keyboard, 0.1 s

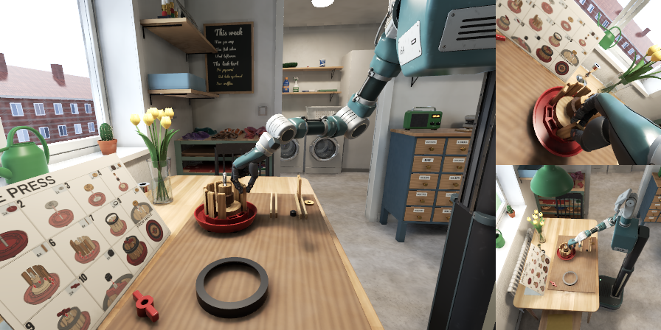R -15 258 720, -4 100 3, -99 -5 10, 4, tips 14 36 124, 24 55 125, 4 55 125, -10 43 56, -22 42 51. Base. Camera 1136, 0 24 97, 100 1 0

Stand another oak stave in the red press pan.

> x4
